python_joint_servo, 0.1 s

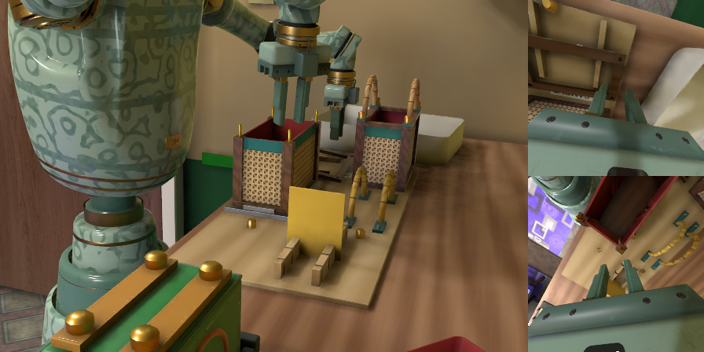R joints 114 27 -105 109 -100 90 -92, 422 -73 199, -7 6 -100, 61 80 0, 28. L joints 26 67 -26 119 106 -116 78, 383 372 71, 0 0 -100, -5 100 0, 30. Torso joints 309. Base. Camera 753 -988 406, -36 88 -31, 92 39 3
right.servo_j([1.995, 0.468, -1.841, 1.897, -1.753, 1.572, -1.601])
right.gripper.move(0.028)
left.servo_j([0.449, 1.166, -0.456, 2.076, 1.856, -2.028, 1.367])
left.gripper.move(0.030)
torso.move(0.309)
base.move(0.000, 0.000, 0.000)

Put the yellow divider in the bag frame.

right.servo_j([2.026, 0.525, -1.920, 1.824, -1.759, 1.583, -2.030])
